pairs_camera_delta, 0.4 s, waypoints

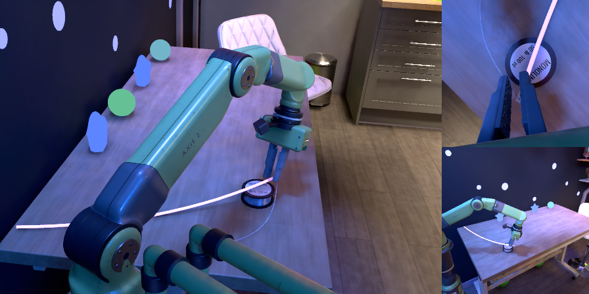R 113 76 1041, -21 94 25, -82 -31 47, 13. Camera 1512, 4 -87 -50

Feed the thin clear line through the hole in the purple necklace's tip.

position x=+5 y=-23 z=-18 rotation rx=+0.9 ry=+0.9 rz=-0.6 grip=+17
